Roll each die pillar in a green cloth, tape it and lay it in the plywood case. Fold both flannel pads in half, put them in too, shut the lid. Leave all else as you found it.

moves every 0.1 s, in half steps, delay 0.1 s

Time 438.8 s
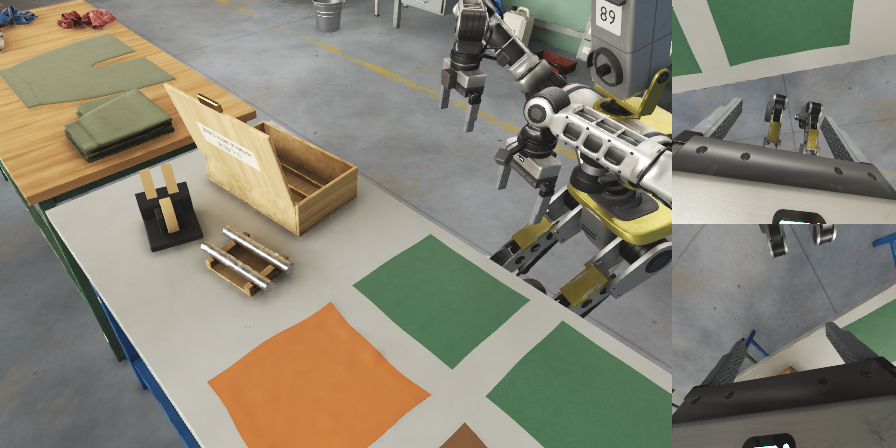C541 R572646512500600499531499405110e590604581 L594659447500600500468500595110e645617397

hold
B501500497
B502500488
B504500477
L499500502 B505500465
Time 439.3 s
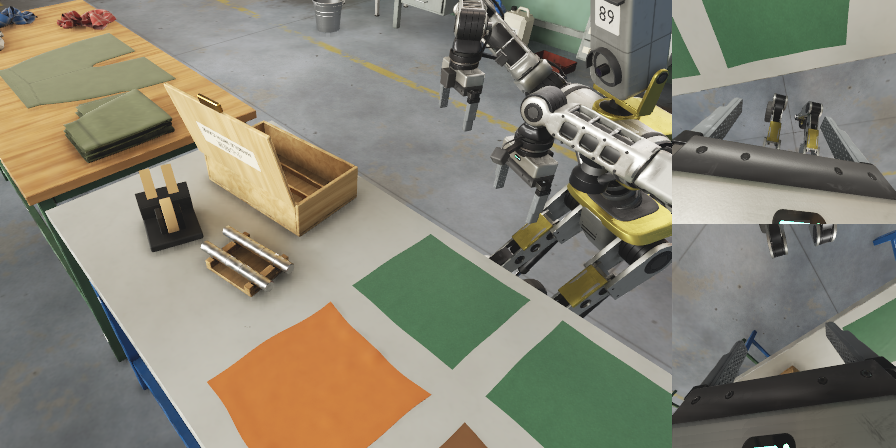C541 R572646513500600499530499405110e591605582 L593659448500600500470500595110e643617397

R499500502 B507500454
L499500502 B509499445
B511499437
B511499430
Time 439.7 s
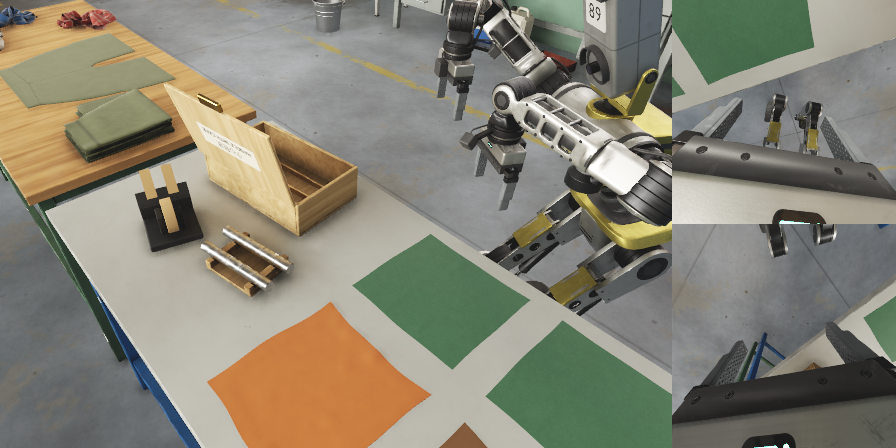C541 R570646528500600499515499401110e598605592 L581659460500600500485500599110e625617401

R502500501 B512499425
B512499423
L499500502 B512499422
R500500500 B512500423
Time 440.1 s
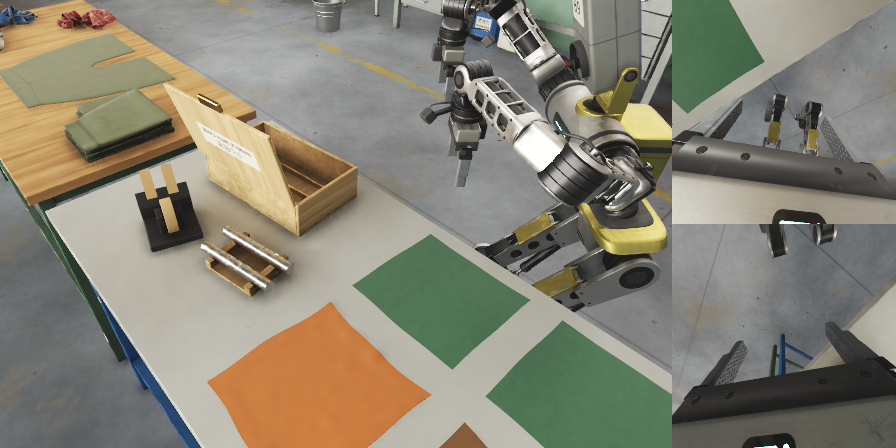C541 R572646550500600499492499400110e613605605 L567659481500600500508500600110e597617414

B512500425
B512499430
B511499436
B509499443
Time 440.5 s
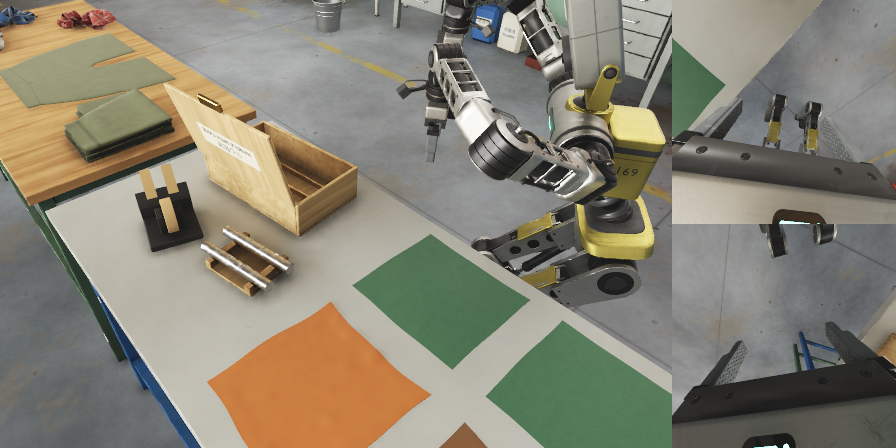C541 R578646570499600499471499404110e631605615 L558659504500600500529500596110e572617432

B507500452
L501500498 B506500463
R498500499 L499500497 B504500474
B502500485
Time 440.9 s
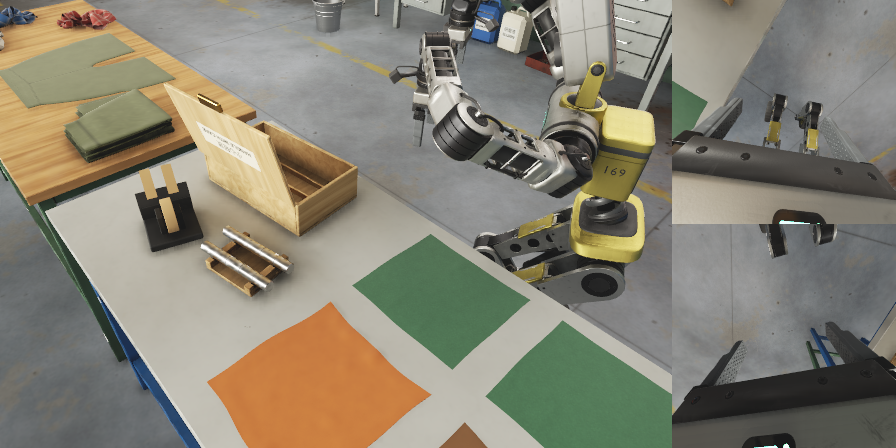C541 R584646582499600499458499409110e644605619 L556659519500600500542500591110e559617447

R499500497 L501500498 B504500495
B512500500
B526500501
B540500501
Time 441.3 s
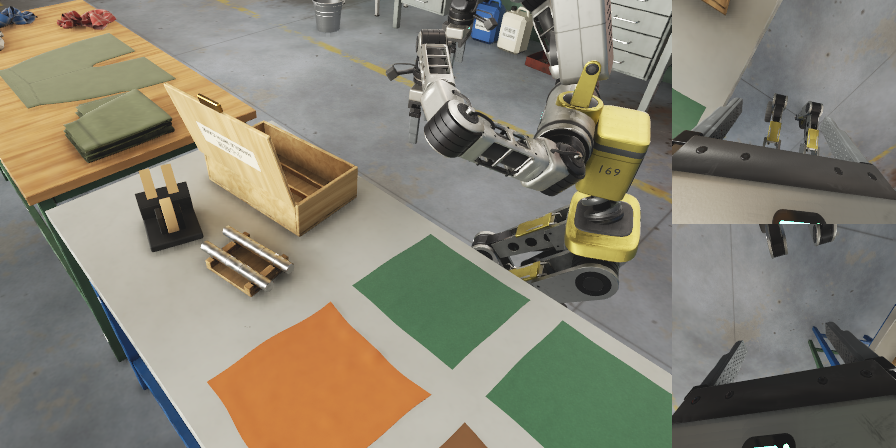C541 R582646584499600500457499410110e644605621 L553659522500600500543500590110e555617450

B551500500
B558500500
B560500500
B558500500
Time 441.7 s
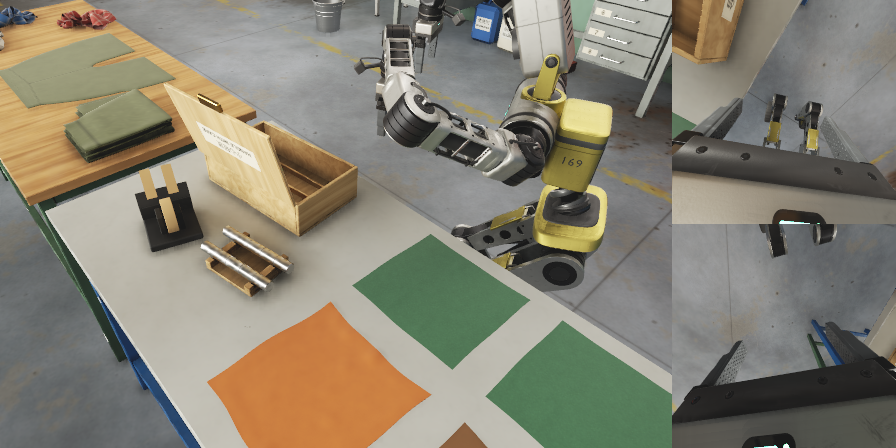C541 R562646594499600500457499410110e625605629 L532659531500600500543500590110e537617459

B552500500
B543500500
B531500500
B517500500
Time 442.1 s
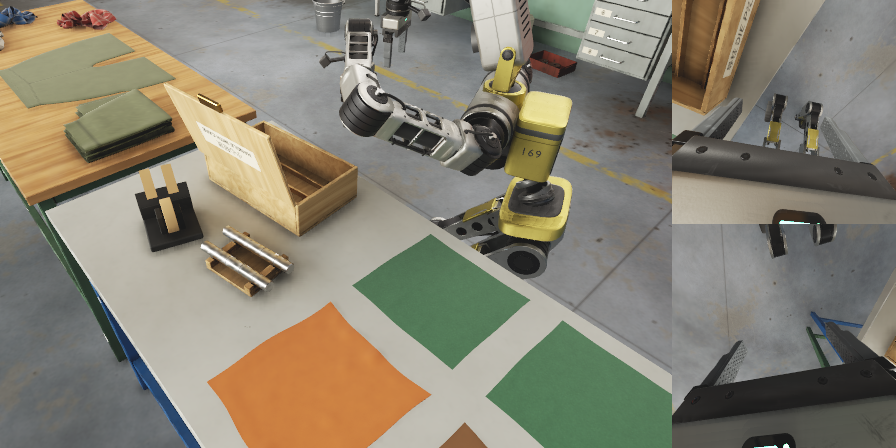C541 R542646603500600499457499410110e605605639 L513660541500600500543500590110e516617469

R503498499 B505500502
B500500507
B502500515
L498500499 B505500524
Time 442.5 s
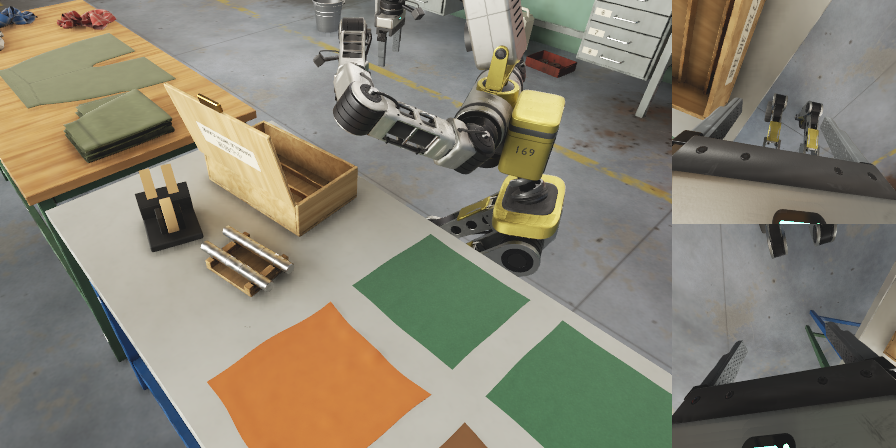C541 R539646603499600500458499409110e600605641 L511659540500600500542500591110e512617470

B508500532
B510500539
R498500499 B511501546
B513501552
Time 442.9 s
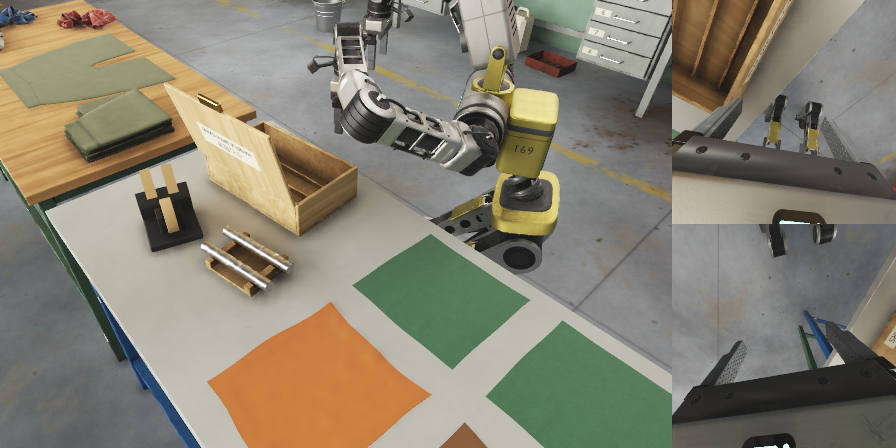C541 R529646597499600499467499405110e587605641 L507659531500600500532500595110e516617462

L499500497 B514501559
B515500564
L501500498 B516501569
R501500498 B517501573
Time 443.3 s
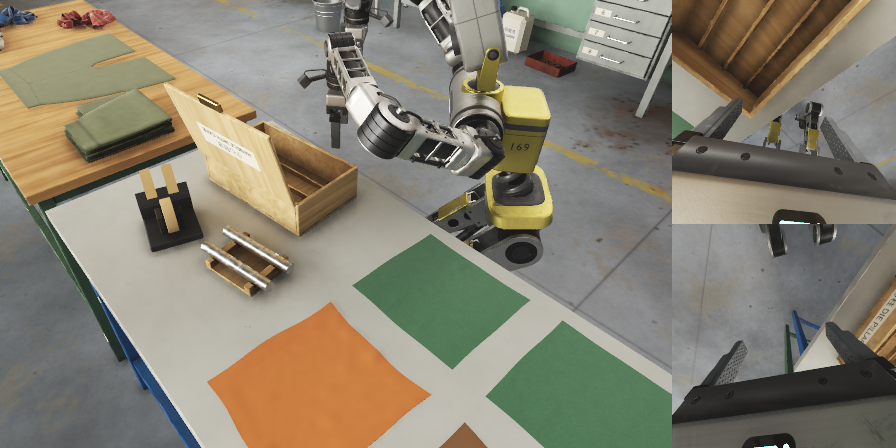C541 R513646583500600499485499401110e563605637 L503659514500600500515500599110e524617449

B518501577
B518501580
B519502582
B519502583
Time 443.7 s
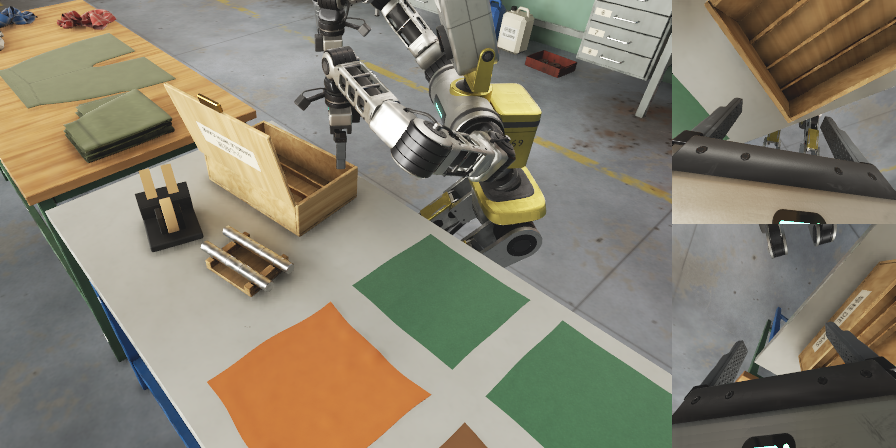C541 R496646561500600499509499400110e533604626 L503659492500600500491500600110e538617433

B520502584
R500500500 B519501583
B519501582
B518501580
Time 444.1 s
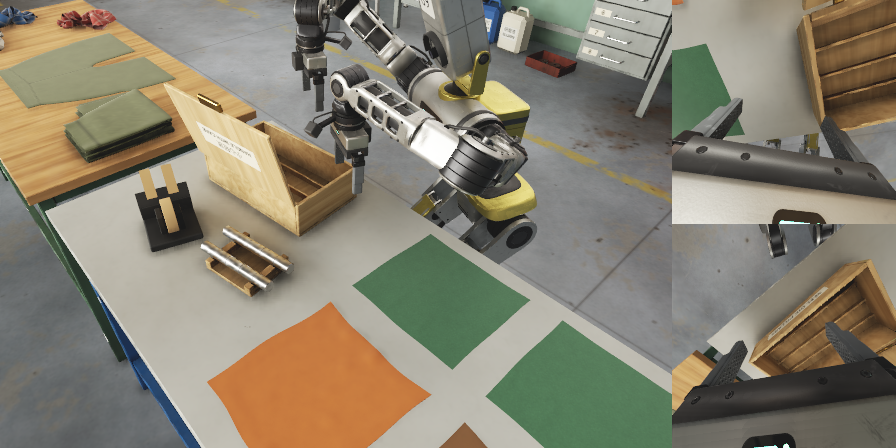C541 R485646534500600499533499406110e504604606 L509659469500600500466500594110e557617421

B518502577
B517501573
B516501569
B515501565
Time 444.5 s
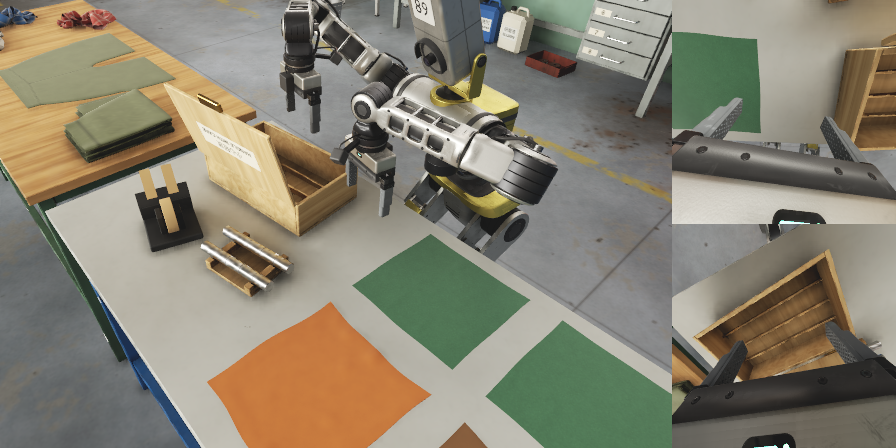C541 R481646507500600499554499416110e483604581 L519659449500600500446500584110e577617414

B514501559
B512500553
R499500502 B510500546
B509500539
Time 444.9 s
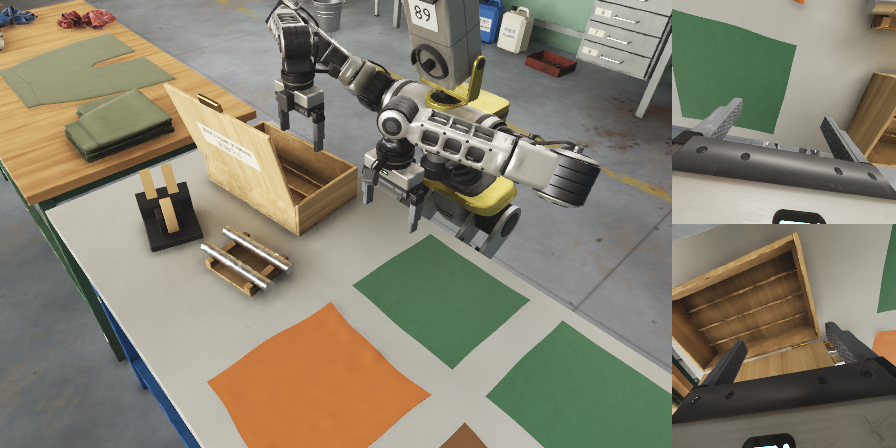C541 R482646487500600499568499426110e471604559 L529659437500600500432500573110e594617412

B508501531
L497500501 B506500523
B503500515
R498500504 B501500508
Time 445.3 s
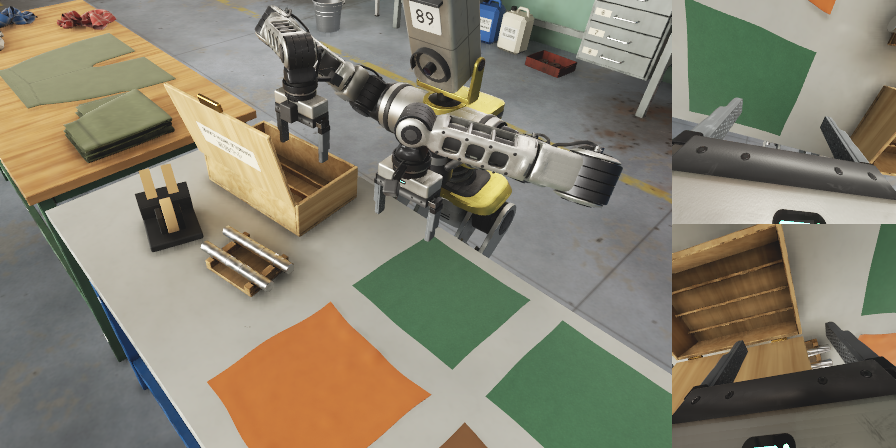C541 R483646477500600500574499433110e465605547 L535659431500600500426500567110e603617412

hold
hold
L493500496503492499497
L486500493504484500492
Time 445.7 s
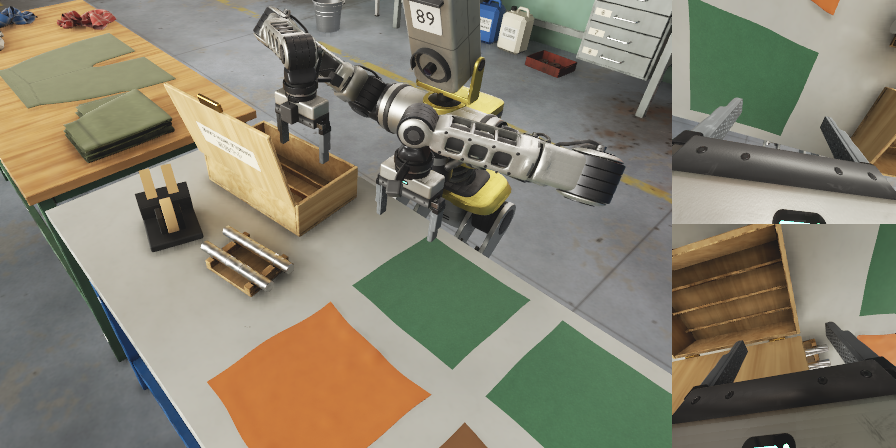C541 R483646477500600499574499433110e465605545 L535659431500600500425500566110e604617412

L478502489507476499500
L472502488508470497494
L466502488509468495500
L463502489510468498495
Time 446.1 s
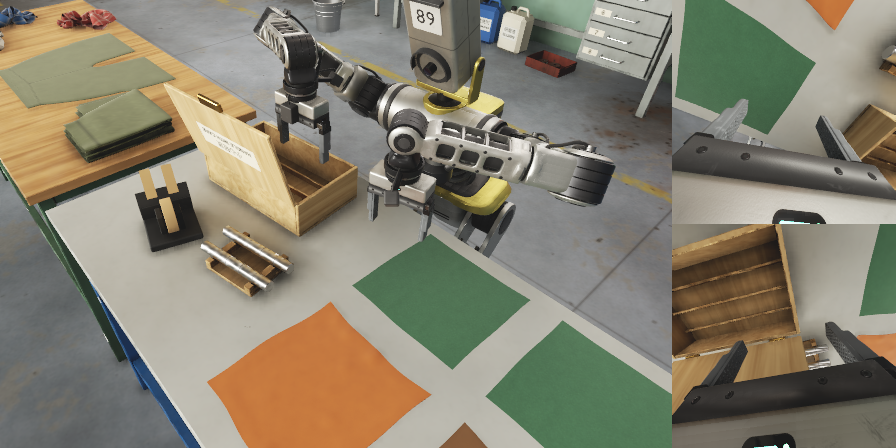C541 R483646477500600499574499433110e465605545 L530659428501600506414498551096e600617412

L463502493510466498500
L462504495510466498494
L460504496508466497500
L459504497508466497495e469496509
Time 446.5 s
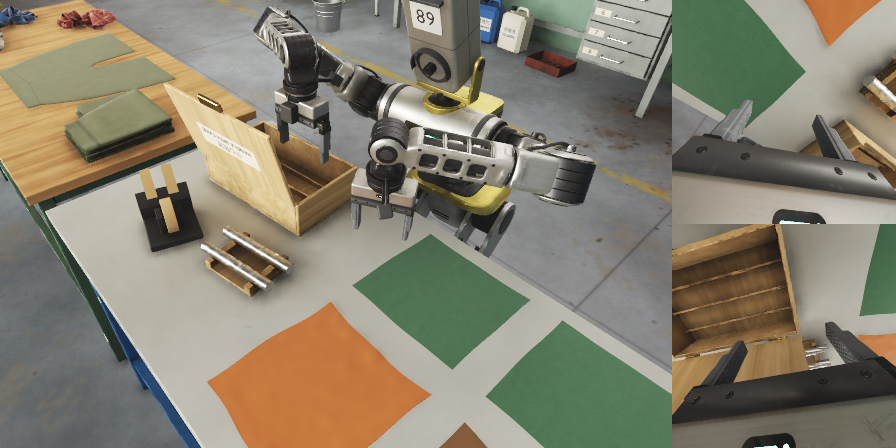C541 R483646477500600499574499433110e465605545 L522660427501599513404497527085e593618413

L458504499510468498500e468496511
L458504499510468498494
L457506501510466498500
L455506500510466498495
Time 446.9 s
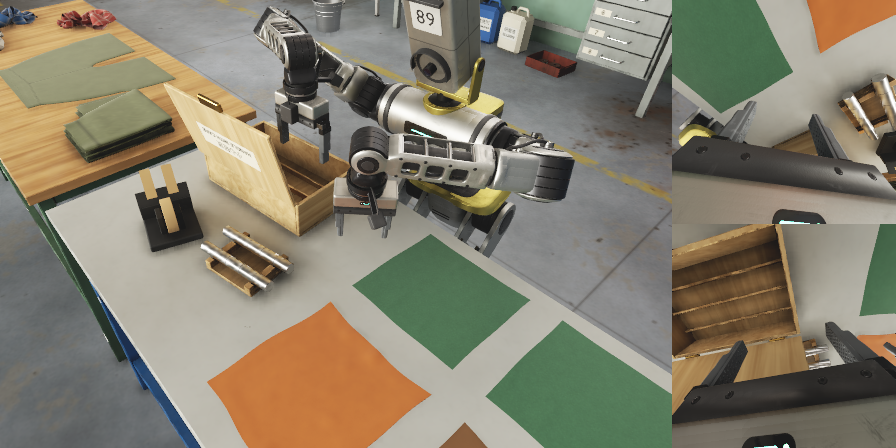C541 R483646477500600499574499433110e465605545 L513661427499598520400498502074e586617415

L454506502509468500500
L454506502509468500496
L453508506510468503500
L449512508511468505496
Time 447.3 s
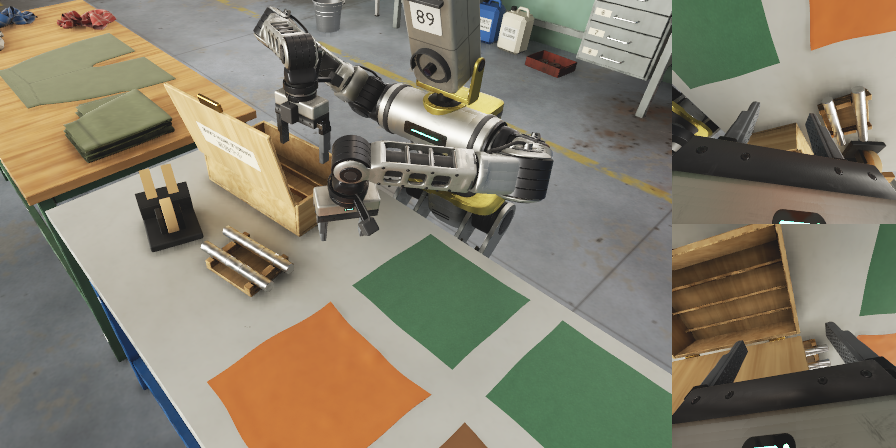C541 R483646477500600499574499433110e465605545 L503662427493596527403500477065e578619417

L446514509512468508500
L443516512512468508496
L441520515512468508500
L439522519512468508495
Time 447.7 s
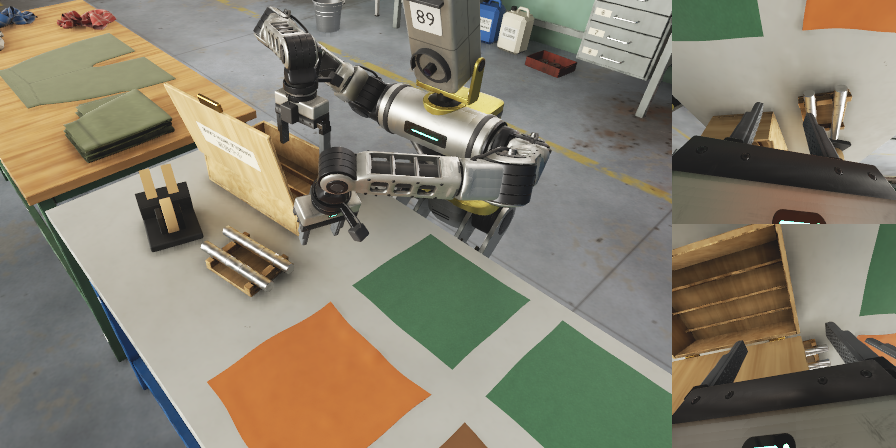C541 R484646477500600499574499433110e465605545 L491666430482593532411498455057e573622418

L438524521512468508500
L436524522512468508496e474510512
L436526522512468508500
L437526524512468508500
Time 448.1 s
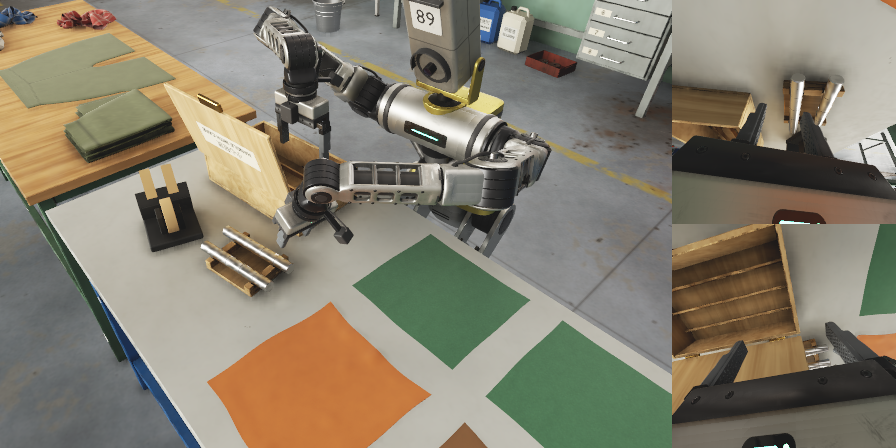C541 R483646477500600499574499433110e465605545 L477671434469589534425498434048e567626420

L447524521510474507500
L460516514506482505500
L479508505503490504500
L495504502501498503497
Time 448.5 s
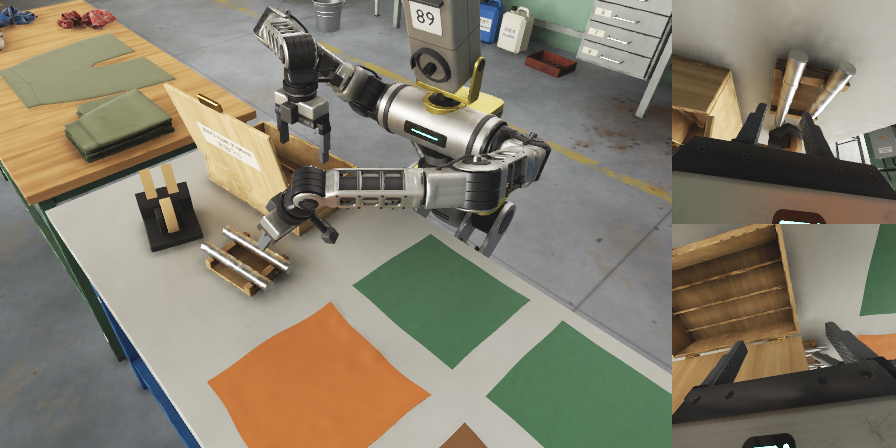C541 R483646477500600499574499433110e465605545 L467675438460585533436500423048e562629422

L500500500500500500497
hold
hold
hold
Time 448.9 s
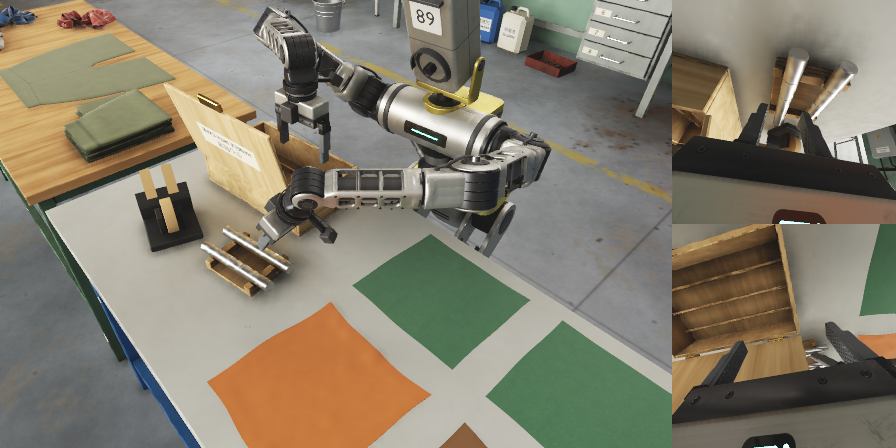C541 R483646477500600499574499433110e465605545 L466675438459585533437500422045e561629422

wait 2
L496510504
L489520508
L482532513
L477540515499498502500
L476546517
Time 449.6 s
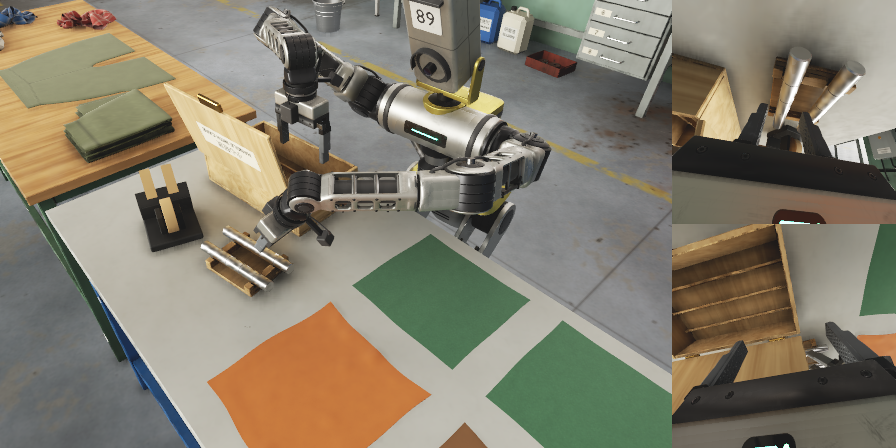C541 R483646477500600499574499433110e465605545 L464679440459585533437500422045e559631423

L476544517
L479536514
L486524511
L493512505
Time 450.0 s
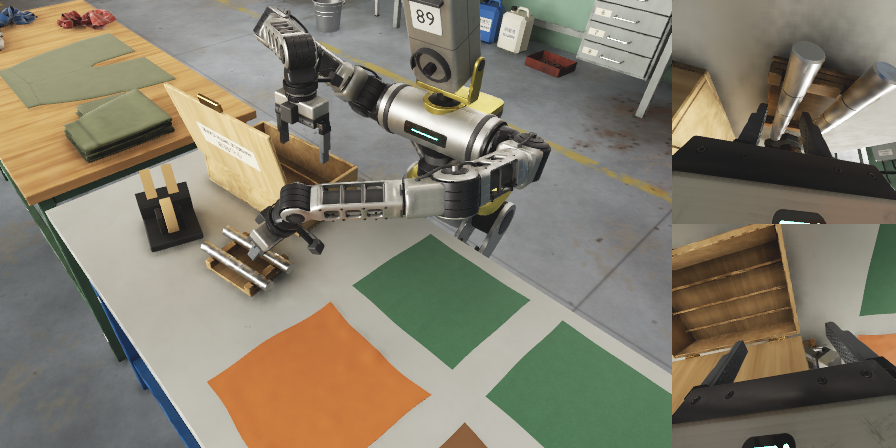C541 R483646477500600499574499433110e465605545 L459688443458585533438500422045e554636426

hold
hold
L500500500
L500500500500498500460
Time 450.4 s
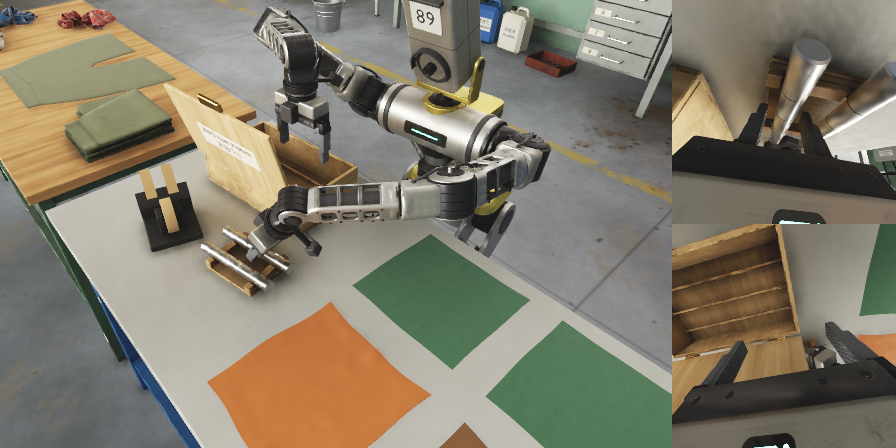C541 R483646477500600499574499433110e465605545 L458690444458585533438500422045e553637427

L500500500500498500460
L500500500500500500469
hold
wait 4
L500488500
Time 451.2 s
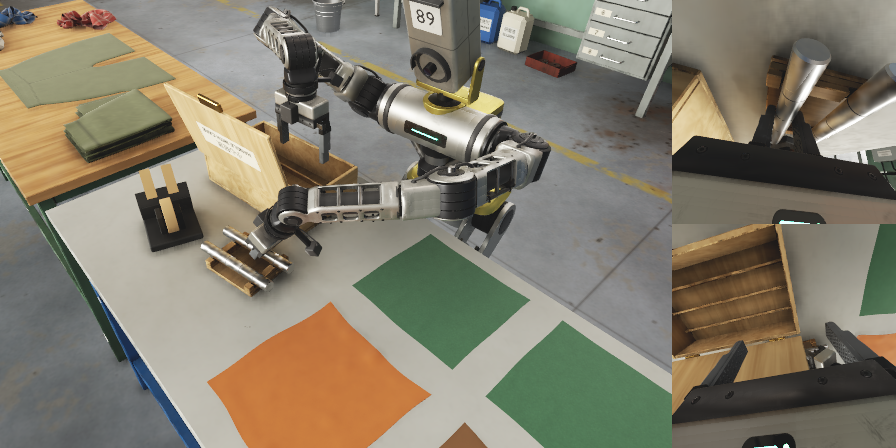C541 R483646477500600499574499433110e465605545 L458690444458585532439500421025e553637427

L501476498
L503460495
L509452491
L519454480501500503500
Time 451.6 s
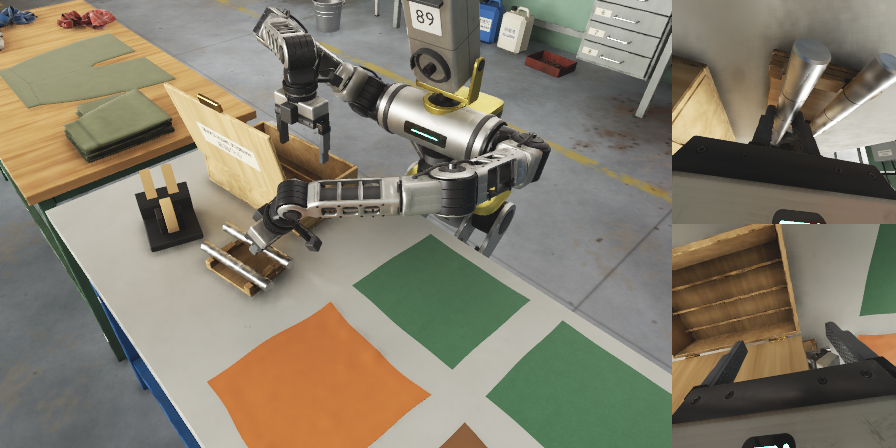C541 R483646477500600499574499433110e465605545 L459685443459585532438500421025e554635427

L530462470501502503500
L547470454502504501500
L561474441502504501500e557484461
L571478433500504500500e565486459
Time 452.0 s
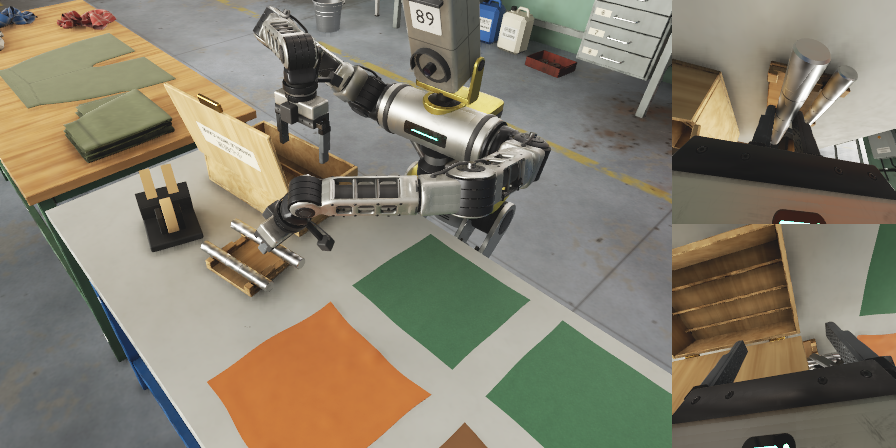C541 R483646477500600499574499433110e465605545 L467679436459585533437500423025e560632422

L576482433500504500500e569492460
L572488440502504501500e564498465
L568492449502504501500e563500471
L571496461500504500500
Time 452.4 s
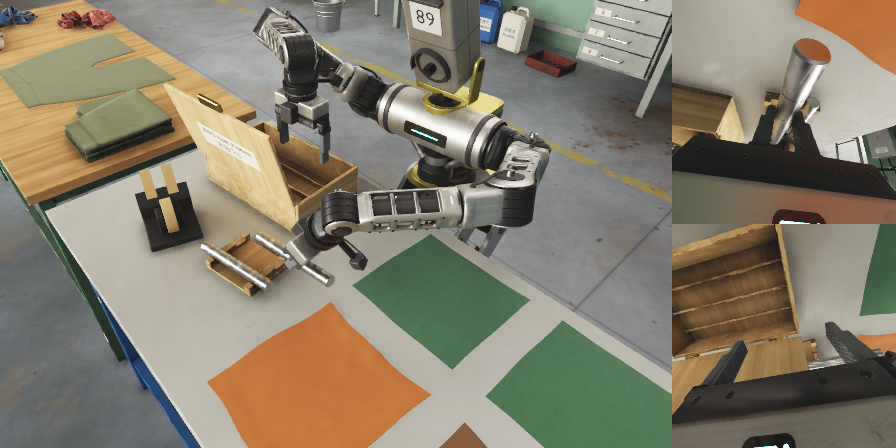C541 R483646477500600499574499433110e465605545 L482676422460585535435500424025e574630414

L576498468499504502500
L583498476500504500500
L588498484500504500500
L594500491502504501500
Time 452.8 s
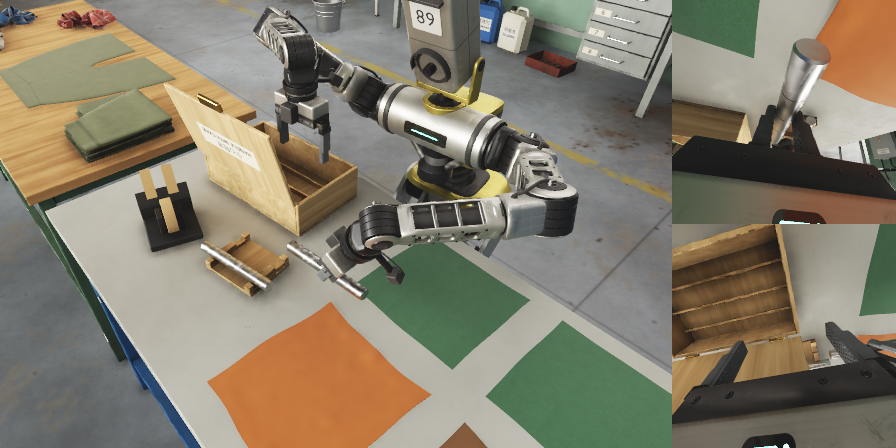C541 R483646477500600499574499433110e465605545 L499677415461585535432500426025e590630408

L597502494502504501500
L598504500500504500500e592506499
L598504504500506500500e591506505
L597504508e589514509
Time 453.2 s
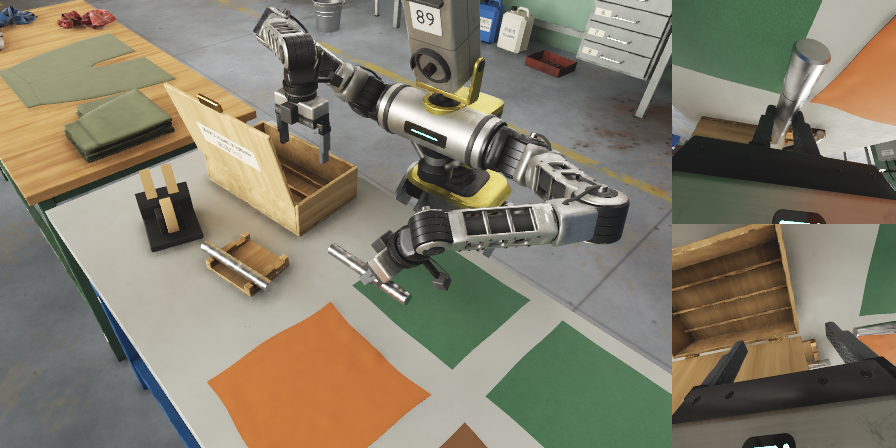C541 R483646477500600499574499433110e465605545 L520678415462585536430499429025e610632406

L593504510502504501500e587518514
L587508514502504501500
L580508515500504500500
L573508516501504498500
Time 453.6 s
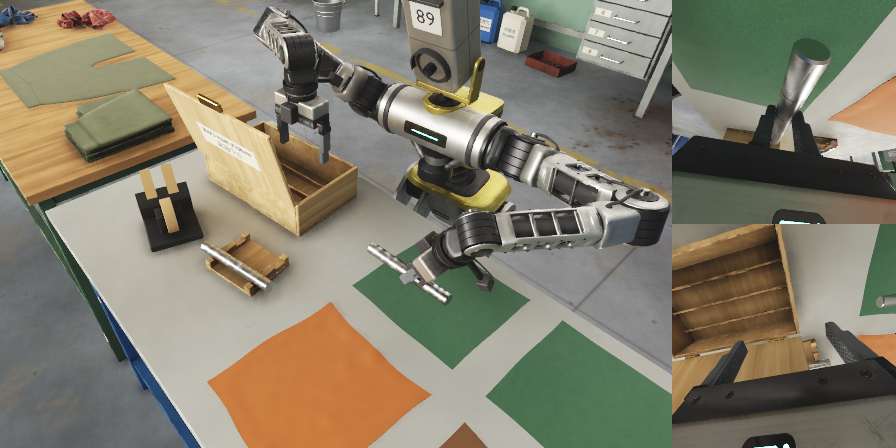C541 R483646477500600499574499433110e465605545 L539680417462585538428499431025e629636409

L564510519503504499500
L560516519502504501500
L556522519500504500500
L553526519500504500500
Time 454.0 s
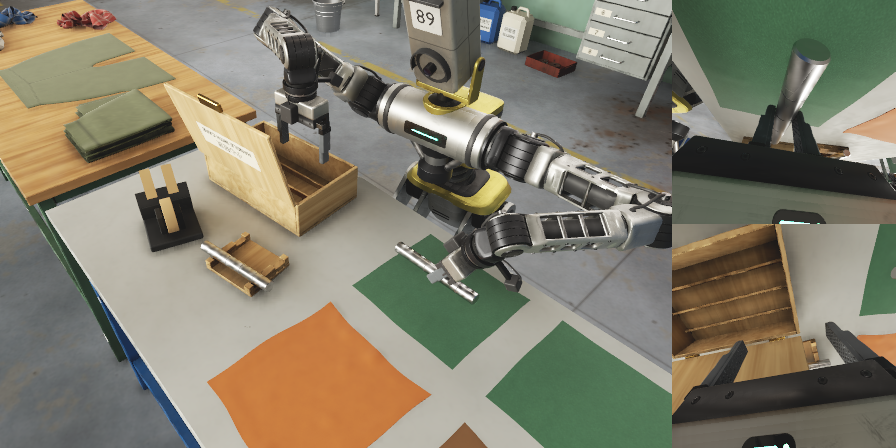C541 R483646477500600499574499433110e465605545 L553684421464585539426499433025e642642414

L550528520
L539522520502502501500
L526514515
L512506508
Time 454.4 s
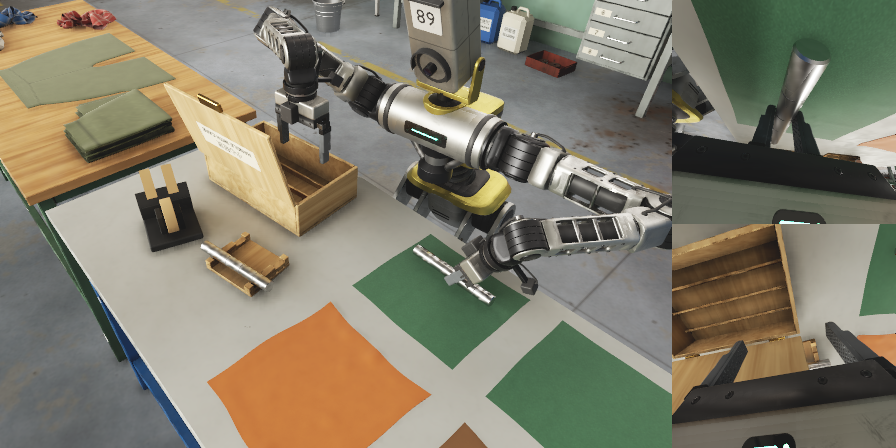C541 R484646477500600499574499433110e465605545 L563690425465585540425499434025e652647420

hold
hold
hold
L500498500
L500500500
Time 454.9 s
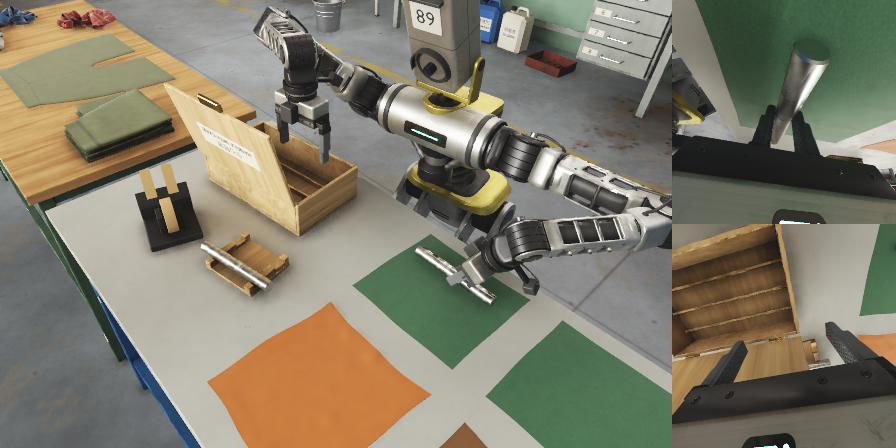C541 R483646477500600499574499433110e465605545 L564691425465585540425500434025e653648421

L500504500
L500506500
L502504501
L503500499
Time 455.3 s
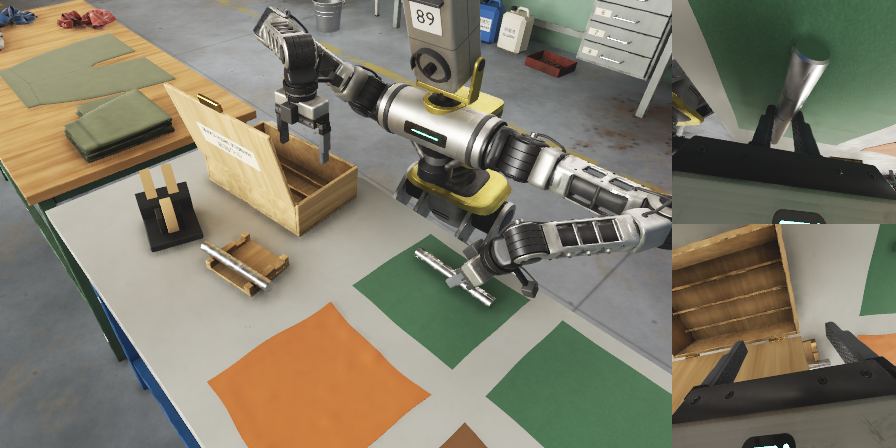C541 R483646477500600499574499433110e465605545 L564693425465585540425500434025e653648421

L501498498
L500500500
hold
L500498500
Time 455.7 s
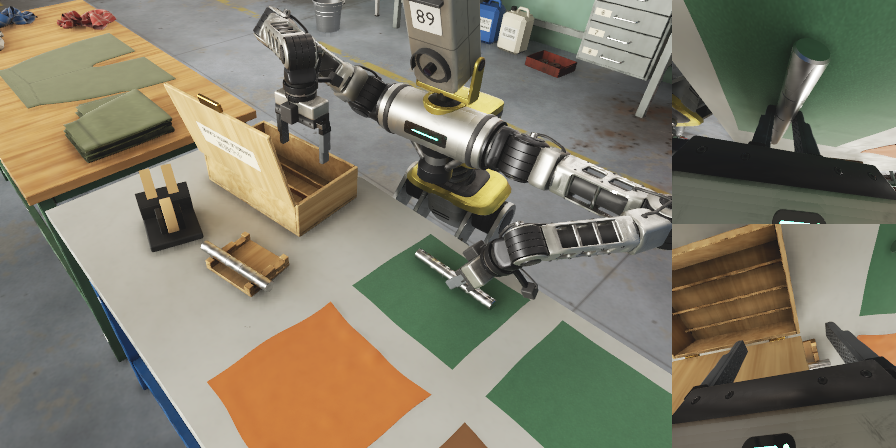C541 R483646477500600499574499433110e465605545 L564694425465585540425500434025e653649421

L500498500
L500500500
L500500500
L500500500
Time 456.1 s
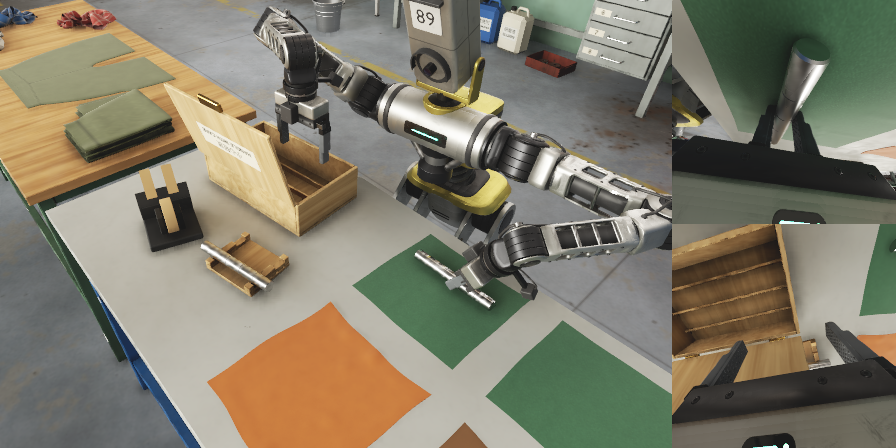C541 R483646477500600499574499433110e465605545 L564694425465585540425500434025e653649421

hold
L500500500
L500502500
L500496500
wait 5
L500500500500500500510
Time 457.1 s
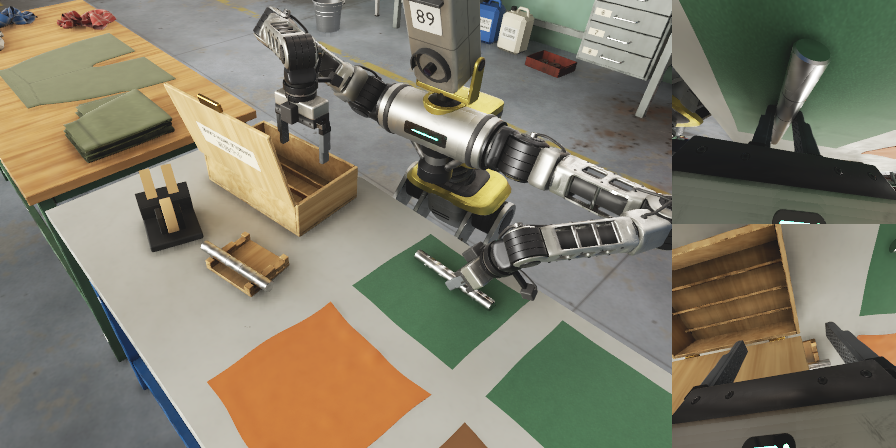C541 R483646477500600499574499433110e465605545 L564694425465585540425500434025e653649421

L502500501500500500507
hold
hold
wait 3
R510500498500508500496 L501494498
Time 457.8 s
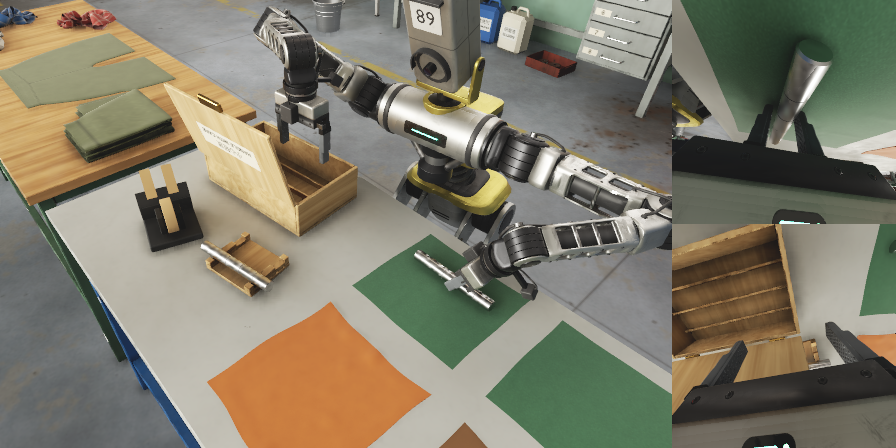C541 R483646477500600499574499433110e465605545 L564694426465585540425499434032e653649421

R521502495500516500489 L501486498
R534504490500524500500 L502480496
R542506487500532500493 L504476496
R549508486500534500500 L505474494
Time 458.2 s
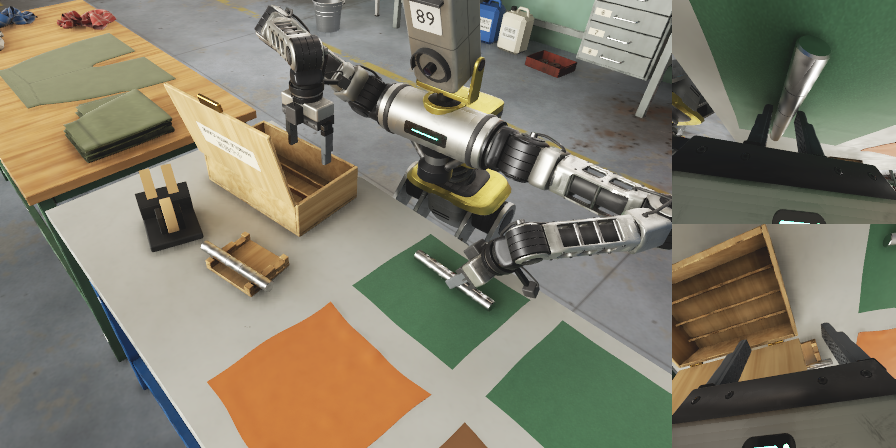C541 R488646476500600499567499426099e466603544 L564692425465585540425500434032e653649421

R549510486500534500492 L505476494
R549514486500536500500e528476480 L505480494498502499500
R551516487500536500493 L508486493496500496500
R551516487500536500500 L513490491493500492500
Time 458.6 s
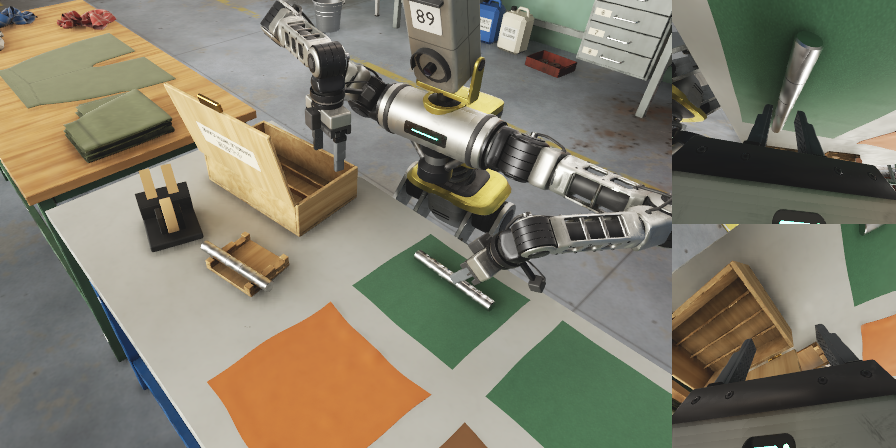C541 R498649473500600500545500411084e471599539 L565687424465585540424499435032e653648421

R551518487500534500493 L518490491491500491500
R554520486500534500500 L522490491489500490500
R554520485500536500492e537480476 L526492493487500489500
R554520485500536500500e539480475 L528494494487500489500
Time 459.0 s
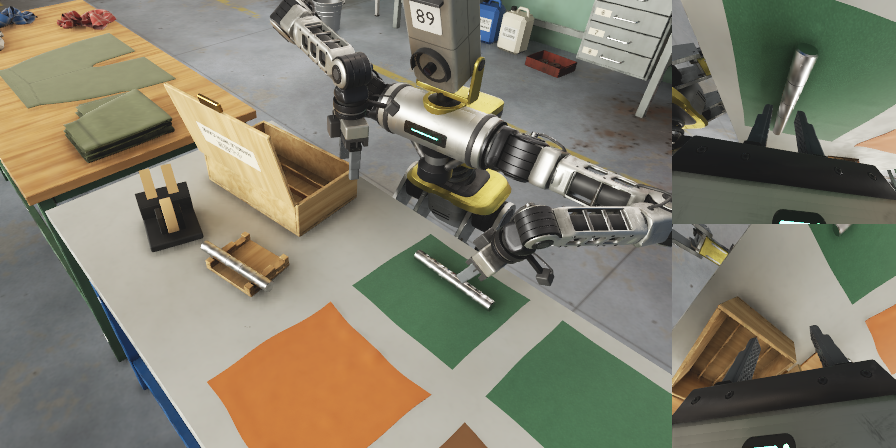C541 R510653470500600500520500402070e477595534 L569685422471589534424500435032e654648422

R554522485500534500494e539482475 L529494495489500490500
R556524485498534499500 L532494494489500490500
R559524485498534499494 L534494494487500489500
R563528485500534500500 L533494496488500488500
